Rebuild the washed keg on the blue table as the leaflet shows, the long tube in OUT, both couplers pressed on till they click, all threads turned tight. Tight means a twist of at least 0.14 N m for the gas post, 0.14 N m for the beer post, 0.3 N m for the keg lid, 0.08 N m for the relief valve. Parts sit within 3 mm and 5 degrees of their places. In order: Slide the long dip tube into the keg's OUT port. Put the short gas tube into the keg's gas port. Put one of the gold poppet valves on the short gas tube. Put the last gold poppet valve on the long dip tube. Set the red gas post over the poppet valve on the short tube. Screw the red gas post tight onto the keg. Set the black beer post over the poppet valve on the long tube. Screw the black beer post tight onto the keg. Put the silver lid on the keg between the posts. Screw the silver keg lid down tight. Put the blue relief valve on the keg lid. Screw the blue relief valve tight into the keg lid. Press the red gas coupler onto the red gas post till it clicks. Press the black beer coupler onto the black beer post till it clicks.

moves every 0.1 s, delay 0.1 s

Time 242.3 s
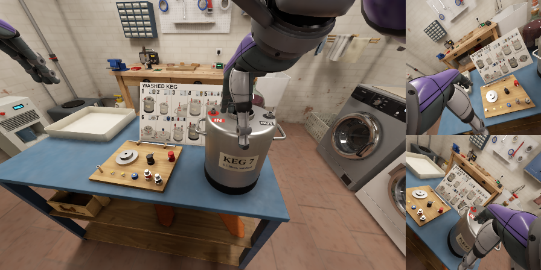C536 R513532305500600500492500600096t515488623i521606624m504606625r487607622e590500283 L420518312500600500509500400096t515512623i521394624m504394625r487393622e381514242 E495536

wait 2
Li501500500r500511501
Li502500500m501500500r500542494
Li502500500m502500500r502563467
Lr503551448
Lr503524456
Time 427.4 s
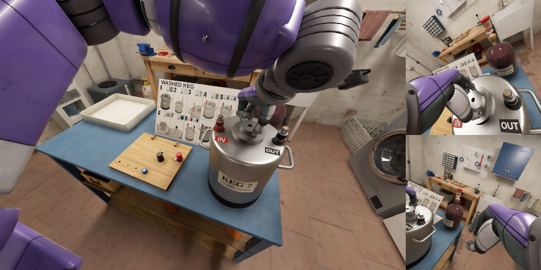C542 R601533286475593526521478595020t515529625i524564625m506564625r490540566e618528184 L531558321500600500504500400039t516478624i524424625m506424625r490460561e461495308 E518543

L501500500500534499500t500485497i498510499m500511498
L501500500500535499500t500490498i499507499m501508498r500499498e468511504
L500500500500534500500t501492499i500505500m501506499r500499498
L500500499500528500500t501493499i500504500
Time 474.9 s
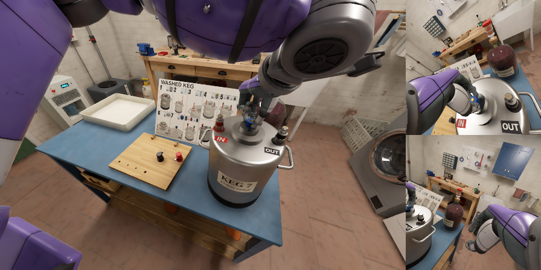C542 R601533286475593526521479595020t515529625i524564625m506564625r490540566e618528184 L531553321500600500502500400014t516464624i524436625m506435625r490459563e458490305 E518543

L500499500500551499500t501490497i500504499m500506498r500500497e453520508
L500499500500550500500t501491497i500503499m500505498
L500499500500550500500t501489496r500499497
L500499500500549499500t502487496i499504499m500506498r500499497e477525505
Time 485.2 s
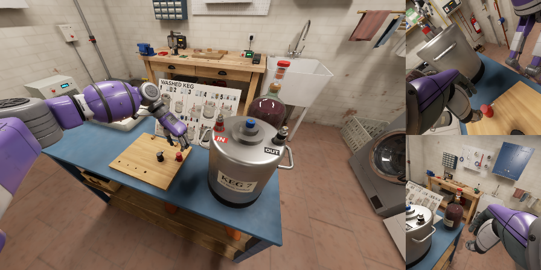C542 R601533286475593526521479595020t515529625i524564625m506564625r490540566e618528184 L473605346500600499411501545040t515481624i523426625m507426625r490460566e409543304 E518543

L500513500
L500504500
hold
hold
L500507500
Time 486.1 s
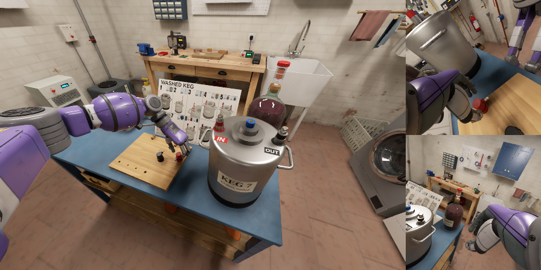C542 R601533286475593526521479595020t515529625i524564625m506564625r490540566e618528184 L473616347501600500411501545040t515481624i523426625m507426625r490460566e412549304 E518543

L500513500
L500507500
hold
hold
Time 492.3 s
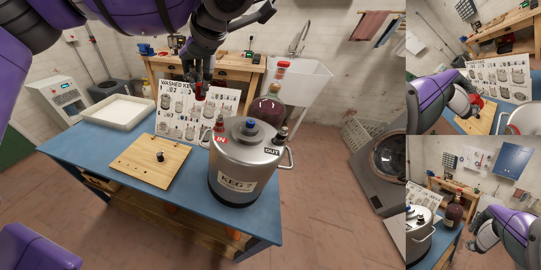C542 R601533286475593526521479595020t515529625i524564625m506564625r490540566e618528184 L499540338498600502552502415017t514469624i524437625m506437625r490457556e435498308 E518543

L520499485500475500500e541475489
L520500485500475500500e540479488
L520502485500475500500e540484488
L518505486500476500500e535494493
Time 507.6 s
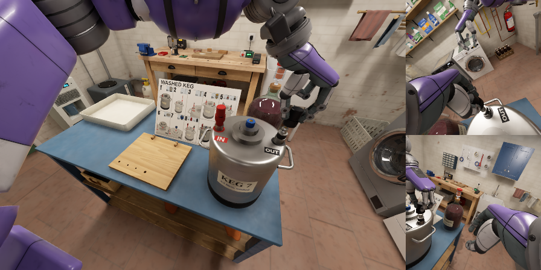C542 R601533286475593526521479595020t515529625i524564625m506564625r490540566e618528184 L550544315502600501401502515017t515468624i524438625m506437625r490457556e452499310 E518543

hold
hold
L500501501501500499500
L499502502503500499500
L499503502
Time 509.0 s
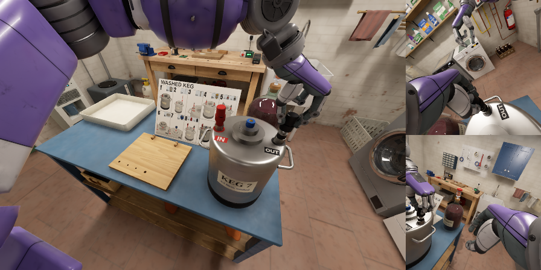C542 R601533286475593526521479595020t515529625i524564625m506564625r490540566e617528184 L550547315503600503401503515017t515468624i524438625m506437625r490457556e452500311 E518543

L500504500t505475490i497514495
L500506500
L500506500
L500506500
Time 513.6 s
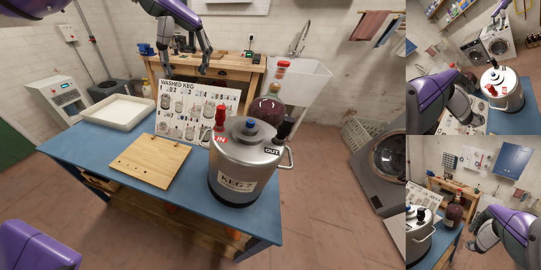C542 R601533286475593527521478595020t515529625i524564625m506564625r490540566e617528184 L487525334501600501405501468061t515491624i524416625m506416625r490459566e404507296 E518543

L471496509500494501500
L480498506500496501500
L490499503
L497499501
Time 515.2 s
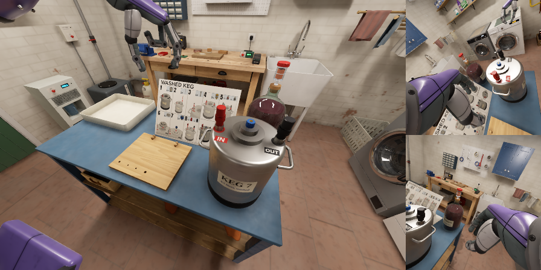C542 R601533286475593526521479595020t515529625i524564625m506564625r490540566e617528184 L473523338500600500409500459061t515491624i524416625m506416625r490459566e398511292 E518543

done
